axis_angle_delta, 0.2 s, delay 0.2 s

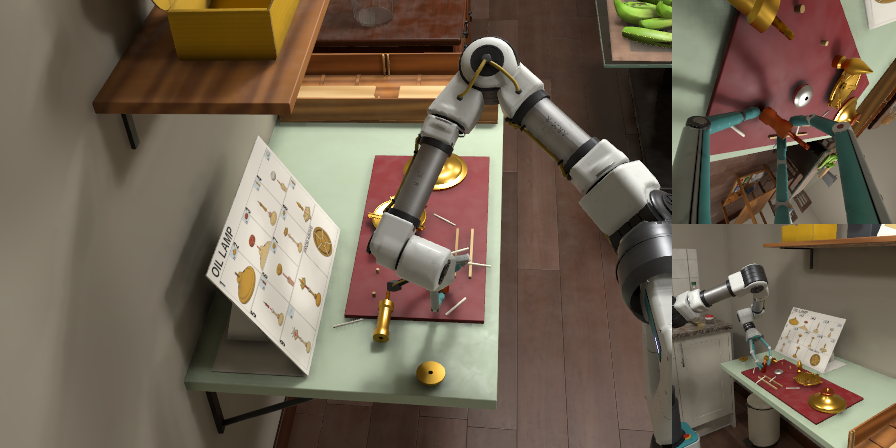R 391 -406 874, -10 -68 -73, -11 -72 69, 43, tips 0 -48 200, 15 7 200, -18 6 200. Base. Camera 384 891 2134, 12 -75 -65, -99 -8 -10

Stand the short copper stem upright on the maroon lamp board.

position: 0.2 1.5 0.1; rotation: 0.91 0.32 0.26 0.1; gripper: 2.9; thumb: 0.0 -0.8 0.0; index: -1.7 -0.1 -0.5; middle: 1.8 -0.1 -0.5
base: 0.0 0.0 0.0
